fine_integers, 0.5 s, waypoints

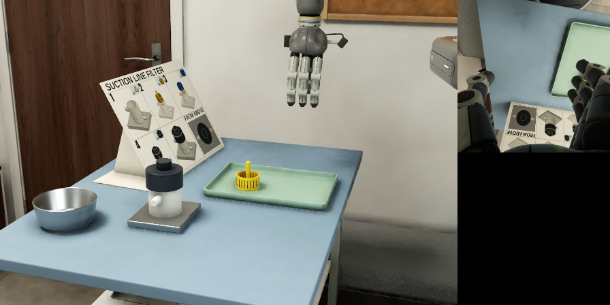R 431 -288 1059, 0 0 -100, 14 99 0, 138, tips 0 -82 177, 30 80 179, 0 80 179, -30 80 179. Base. Camera 495 1315 1394, 9 -95 -31, -100 -9 1
43052,-28755,105949,2141,31329,4,13802,0,-8175,17664,3034,7957,17862,0,7957,17862,-3034,7957,17861,0,0,0

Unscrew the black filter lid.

48778,-21421,107473,12425,28845,-36,12535,0,-7020,17774,3034,7272,17933,0,7272,17933,-3034,7272,17933,-21,0,-2
